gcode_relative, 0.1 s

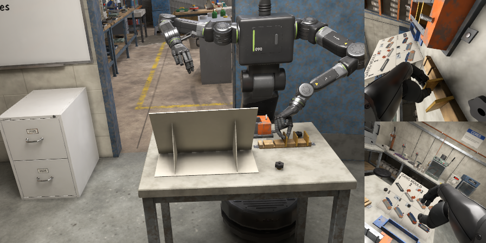R 361 -399 346, 37 26 -89, 89 16 42, 27, tips 14 26 125, 23 68 126, 6 67 125, -10 40 66, -21 39 59. L 485 13 49, 57 1 -82, -1 100 0, 1, tips 15 -37 124, 24 -54 125, 7 -53 125, -10 -41 61, -21 -40 55. Base. Camera 1897 -344 765, -91 -6 -40, -4 100 -7

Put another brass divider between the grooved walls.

T1 G91 G1 X0.0 Y0.0 Z0.0 A0.0 B0.0 C0.0 S27.0
T2 G91 G1 X0.0 Y0.0 Z0.4 A0.0 B0.0 C0.0 S0.0
T2 M100 (index) -0.2 1.1 0.0
